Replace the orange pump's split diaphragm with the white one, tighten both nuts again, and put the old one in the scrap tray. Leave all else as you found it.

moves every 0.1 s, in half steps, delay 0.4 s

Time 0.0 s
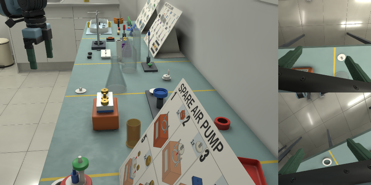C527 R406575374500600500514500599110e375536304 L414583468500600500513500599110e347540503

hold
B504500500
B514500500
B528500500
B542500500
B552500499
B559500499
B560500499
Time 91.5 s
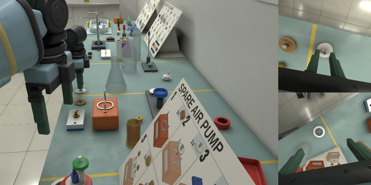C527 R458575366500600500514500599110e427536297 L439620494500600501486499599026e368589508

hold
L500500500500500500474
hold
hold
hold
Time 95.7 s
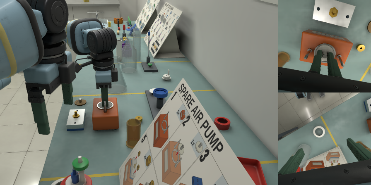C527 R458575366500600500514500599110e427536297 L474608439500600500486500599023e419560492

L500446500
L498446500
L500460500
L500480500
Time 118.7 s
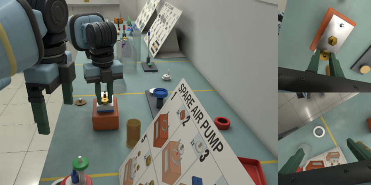C527 R458575366500600500514500599110e427536297 L475601429500600500598500519024e425557486

L502500500500608498500
L502500500500608498500e500506502
L502500500500608498500
L502500500498608498500e500512504
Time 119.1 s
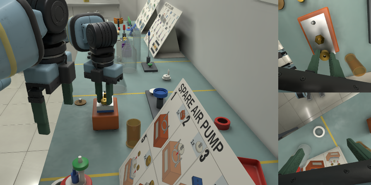C527 R458576366500600500514500599110e427536297 L475601429499600500587500451024e426558486

L502500500498608498500
L502500500498606498500
L502500500498582498500
L502500500498542498500
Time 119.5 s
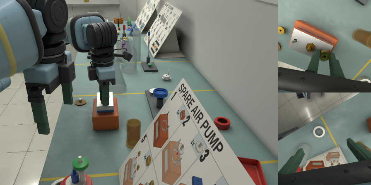C527 R458575366500600500514500599110e427536297 L475601429499600501525501403024e426559486

hold
hold
L502500500500498500510
L502500500500498500507
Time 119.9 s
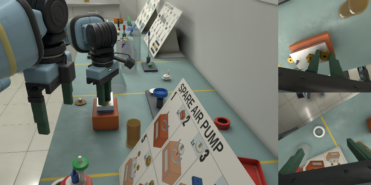C527 R458575366500600500514500599110e427536297 L475601429500600500454500411024e426560486

hold
hold
L498500500500492500500
L500500500500456500500e500502500
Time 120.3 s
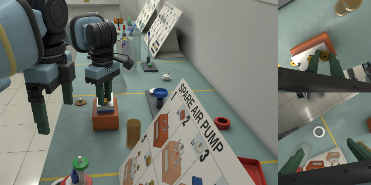C527 R458575366500600500514500599110e427536297 L475601429500600500449500414032e426560486

L500500500500416500500
L500498500500396500500e500500500
L500498500500394500500
L500502500500394502500
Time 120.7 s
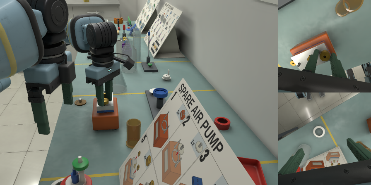C527 R458575366500600500514500599110e427536297 L475601429500600500451500413031e426560486

L500500500500392500500
L500500500500392500500e500500500
L498500500498394500500
L500500500498392502500
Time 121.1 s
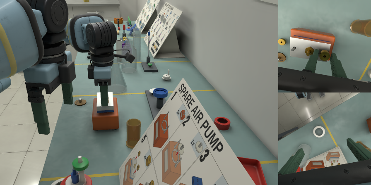C527 R458575366500600500514500599110e427536297 L475601429500600500519500402031e426559486

L500498500500392502500
L500500500500394500500e500494498
L500500500500394500500
L500500500500392502500
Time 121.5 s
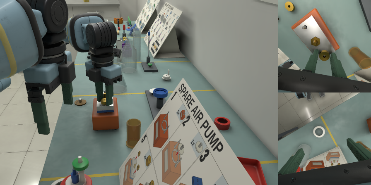C527 R458575366500600500514500599110e427536297 L475601429500600500584500446031e426558487

L500500500500392502500e500494498
L500500500500392500500
L500500500500392500500e498500502
L500500500500394500500
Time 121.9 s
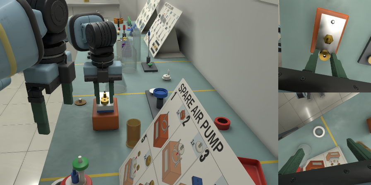C527 R458575366500600500514500599110e427536297 L475601429500600500594500533031e425556486

L500500500500394502500
L500498498498392500500
L500500500500392500500e498496500
L500500500500392500500
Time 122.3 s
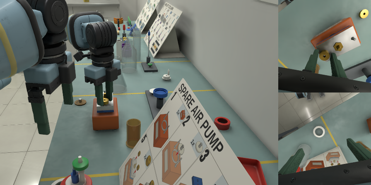C527 R458575366500600500514500599110e427536297 L475601429500600500550500587031e425555486

L500500500500392500500
L500500500500392500500e498494500
L500500500498392502500
L500502500498392502500
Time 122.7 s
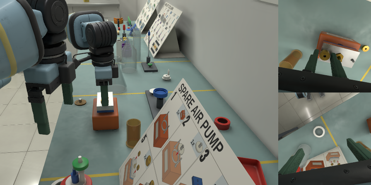C527 R458576366500600500514500599110e427536297 L475601429500600500463500593031e424553486

L500500500500400500500e498492498
L500498500500438500500
L500500500500476500500
L500500500
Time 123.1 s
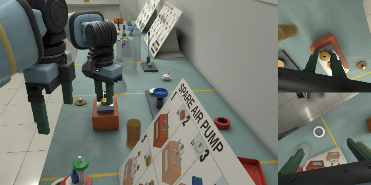C527 R458575366500600500514500599110e427536297 L475601429500600500412500547031e424552486

hold
L500500500500502500469
hold
hold
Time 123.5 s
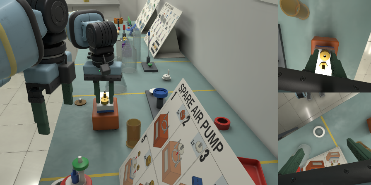C527 R458575366500600500514500599110e427536297 L475601429500600500400500500031e424551486

hold
L500500500500508500500
L500500500500544500500
L500500500500584498500
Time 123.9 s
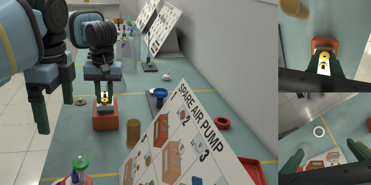C527 R458575366500600500514500599110e427536297 L475601429500600500400500501024e424551486

L500500500500604498500e504514502
L500500500500608498500
L500500500500606498500
L500500500500606498500
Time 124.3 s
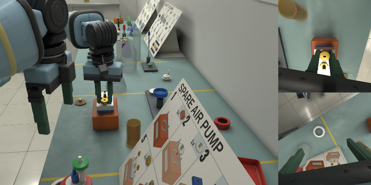C527 R458575366500600500514500599110e427536297 L475601429500600500401500514024e424551486

L500500500500608500500e502514504
L500500500500608500500
L500500500500608500500
L500500500500608500500
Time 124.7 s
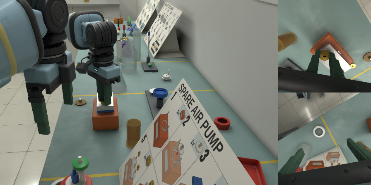C527 R458575366500600500514500599110e427536297 L475601429500600500449500586024e424553486

L500500500500608498500e502510502
L500500500500608498500
L500500500500608500500
L500500500500608500500e502506500
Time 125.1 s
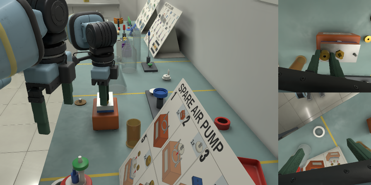C527 R458575366500600500514500599110e427536297 L475601429500600500516500599024e425554486

L500500500500608498500
L500500500500608498500e504512500
L500500500500606498500
L500500500500606498500
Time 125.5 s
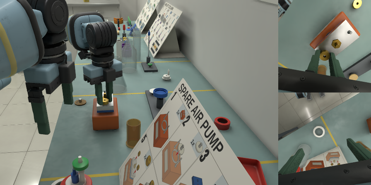C527 R458575366500600500514500599110e427536297 L475601429500600500588500548024e425556486

L500500500500608498500
L500500500500608498500e500506502
L500500500500608498500
L500500500500608498500e502508500
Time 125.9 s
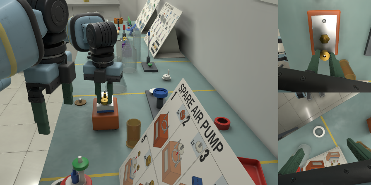C527 R458575366500600500514500599110e427536297 L475601429500600500598500479024e426558486

L500500500500608498500
L500500500498608498500e502508500
L500500500498608500500
L500500500500600500500
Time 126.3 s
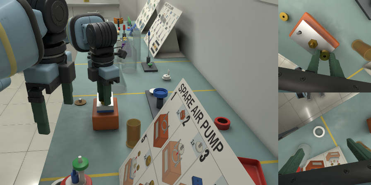C527 R458575366500600500514500599110e427536297 L475601429500600500553500415024e426558486

L500500500500562500500e502506500
L500500500500522500500
hold
hold
